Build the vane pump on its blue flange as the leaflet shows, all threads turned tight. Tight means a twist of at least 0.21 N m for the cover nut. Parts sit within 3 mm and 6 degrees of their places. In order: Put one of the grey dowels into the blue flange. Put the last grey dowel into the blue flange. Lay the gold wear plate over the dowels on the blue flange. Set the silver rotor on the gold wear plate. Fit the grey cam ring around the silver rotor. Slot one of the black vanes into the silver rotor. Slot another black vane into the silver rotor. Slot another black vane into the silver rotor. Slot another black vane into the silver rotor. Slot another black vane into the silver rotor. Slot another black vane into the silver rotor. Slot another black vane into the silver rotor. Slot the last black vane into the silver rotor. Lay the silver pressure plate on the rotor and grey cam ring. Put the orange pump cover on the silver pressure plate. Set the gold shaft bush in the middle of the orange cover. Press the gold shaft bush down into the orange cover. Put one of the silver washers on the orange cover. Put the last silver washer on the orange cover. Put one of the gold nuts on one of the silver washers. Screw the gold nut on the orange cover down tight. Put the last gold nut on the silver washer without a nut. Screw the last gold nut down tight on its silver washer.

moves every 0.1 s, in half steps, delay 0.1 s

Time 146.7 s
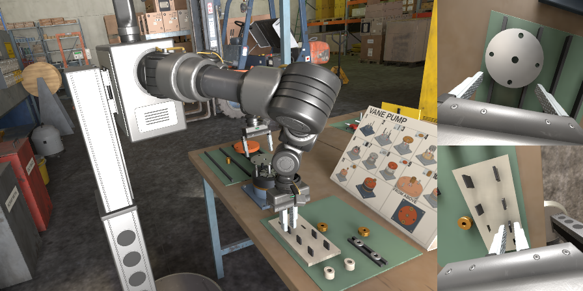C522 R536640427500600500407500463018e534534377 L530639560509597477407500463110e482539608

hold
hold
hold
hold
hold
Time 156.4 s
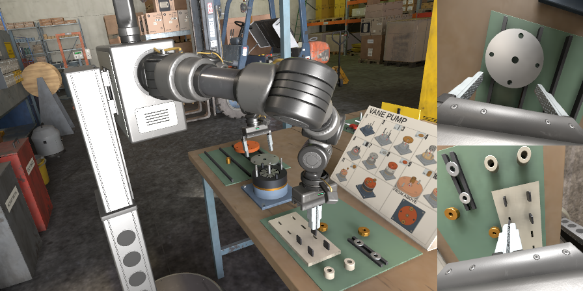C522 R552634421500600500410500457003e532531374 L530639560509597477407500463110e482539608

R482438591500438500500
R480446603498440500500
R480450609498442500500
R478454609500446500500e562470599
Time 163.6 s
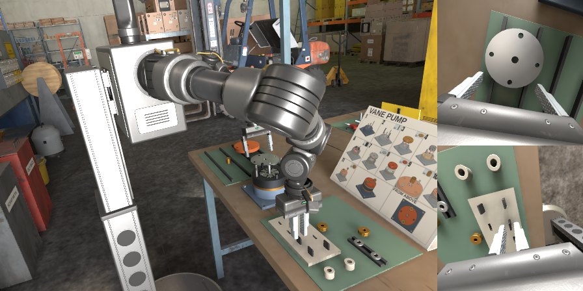C522 R541638415500600500407500463018e525533368 L530639560509597477407500463110e482539609

R500512500
hold
hold
hold
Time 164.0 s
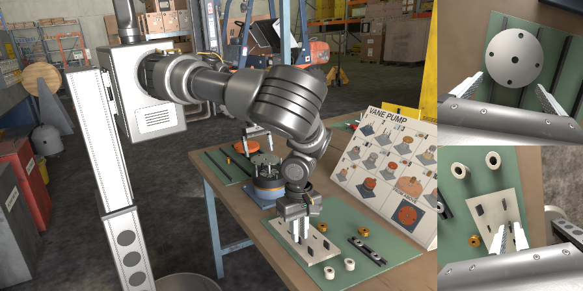C522 R541640415500600500407500463018e526533368 L530639560509597477407500463110e482539609

R500500500500500500482
hold
hold
hold
hold
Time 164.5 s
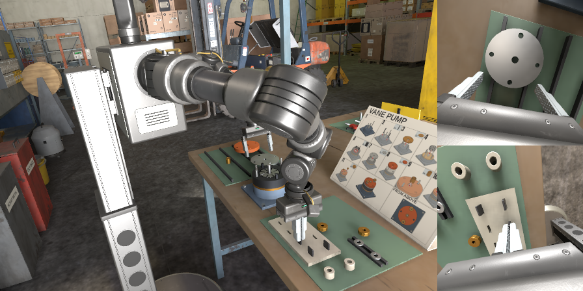C522 R541640415500600500407500463003e526533368 L530639560509597477407500463110e482539609

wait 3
R500484502
R498468504500498500500
R495450520500490500500
R490440540500478500500
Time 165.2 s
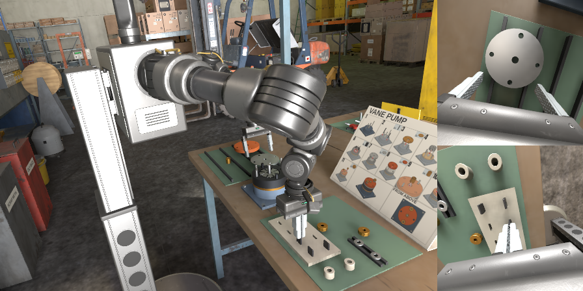C522 R541636415500600500408500462003e524532367 L530639560509597477407500463110e482539609

R487438568500472500500
R483444587498472500500
R480452599498474502500e581482581
R480456601500474502500e580476593
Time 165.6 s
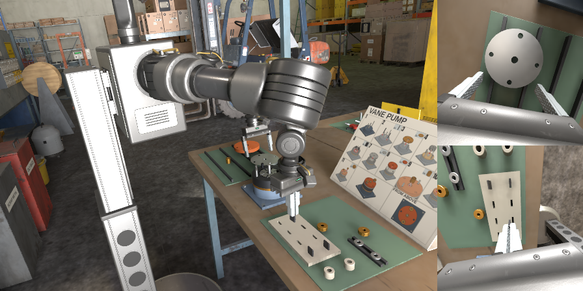C522 R538625427501600500415501448003e531530373 L530639560509597477407500463110e482539609

R478462603500474502500e578474607
R478466603500476500500e575476617
R478468605500476500500e569466629
R478470607502476500500e557456636
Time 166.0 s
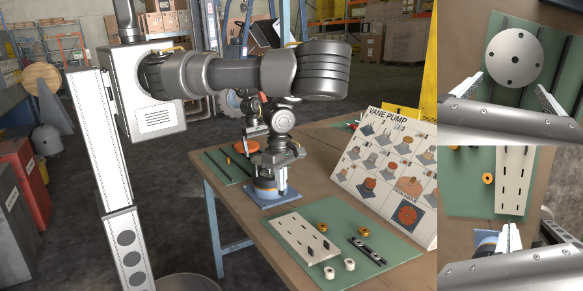C522 R534616450500600500427500432003e551523401 L530639560509597477407500463110e482539608

R478474605500476500500e545462638
R478472607500476500500e535466631
R478476605500474502500e521476629
R478480603502472502500e509480622
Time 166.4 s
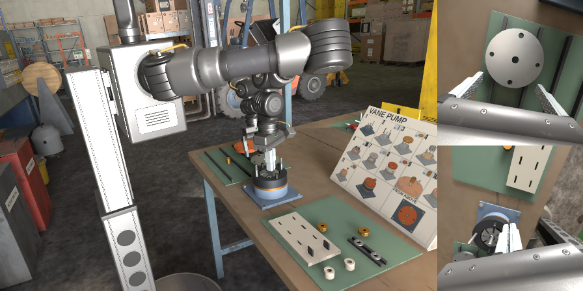C522 R530612469501600499438500422003e557518422 L530639560509597477407500463110e482539609

R480488595502470500500e504486610
R483498579500470500500
R490516550500478500500
R495530520502488500500
